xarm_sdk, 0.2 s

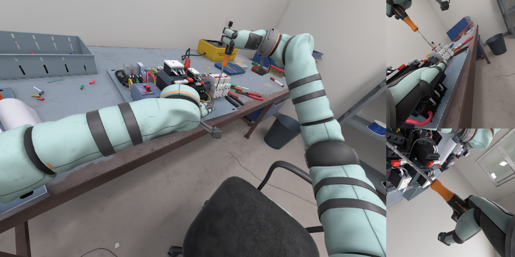R 752 -341 265, 97 26 0, -26 97 1, 6, tips 9 13 105, 17 31 57, 7 33 53. L 626 -271 26, 11 -32 -94, -76 58 -29, 24, tips 47 -87 63, 22 -121 81, 4 -127 89. Base. Head -28 15. Camera 347 -47 315, 60 -45 -66, -41 -88 24
right.set_servo_cartesian([752.4, -340.9, 264.7, 87.4, 89.6, 102.4])
right.set_gripper_position(68)
right.move_thumb(9.1, 13.2, 104.6)
right.move_index(16.9, 31.5, 57.5)
right.move_middle(6.6, 33.0, 52.5)
left.set_servo_cartesian([625.6, -270.5, 26.2, -163.1, -10.6, -130.6])
left.set_gripper_position(252)
left.move_thumb(46.9, -87.0, 62.8)
left.move_index(22.2, -120.6, 81.2)
left.move_middle(3.7, -126.5, 88.8)
base.move(0.0, 0.0, 0.0)
head.move(-28.1, 15.0)

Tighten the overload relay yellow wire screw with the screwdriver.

right.set_servo_cartesian([747.2, -315.1, 264.6, 93.9, 89.6, 124.4])
right.set_gripper_position(99)
right.move_thumb(9.1, 12.5, 104.7)
right.move_index(16.8, 32.4, 54.7)
right.move_middle(6.9, 39.5, 50.5)
left.set_servo_cartesian([625.5, -270.5, 26.8, -163.0, -10.6, -130.6])
left.set_gripper_position(256)
left.move_thumb(47.4, -87.1, 62.8)
left.move_index(22.1, -120.5, 80.8)
left.move_middle(3.7, -129.1, 84.9)
head.move(-28.0, 15.1)
